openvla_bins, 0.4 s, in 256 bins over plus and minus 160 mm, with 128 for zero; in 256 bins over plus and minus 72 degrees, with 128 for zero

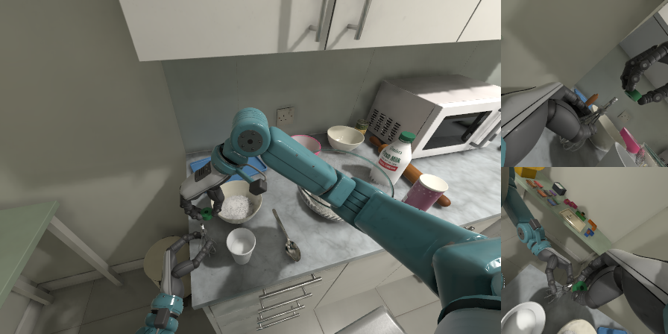R -102 104 452, 0 74 67, -99 10 -11, 19, tips 16 29 125, 21 62 125, 4 63 126. L -123 190 515, 71 -48 51, 71 48 -52, 17, tips 15 -29 124, 21 -59 125, 4 -63 125. Base. Head -22 41. Camera 558, 0 -75 -66

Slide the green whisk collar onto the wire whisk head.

120 139 131 128 125 126 9 128 129 128 128 128 128 128 128 128 128 129 129 128 128 128 6 128 128 128 128 128 128 128 128 128 128 128 128 128 128
